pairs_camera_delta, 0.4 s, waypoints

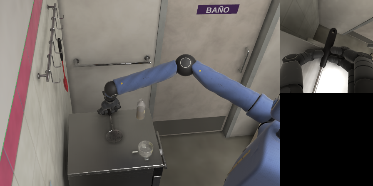R -206 121 2009, -13 44 89, 88 -36 30, 15, tips 0 -19 158, 15 21 158, -15 16 160. Camera 1473, 6 -73 -68

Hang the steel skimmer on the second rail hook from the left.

position x=+1 y=-15 z=-14 grip=-15 thumb thumb_x=+0 thumb_y=+9 thumb_z=-5 index index_x=+0 index_y=-4 index_z=+0 middle middle_x=+0 middle_y=-10 middle_z=-5
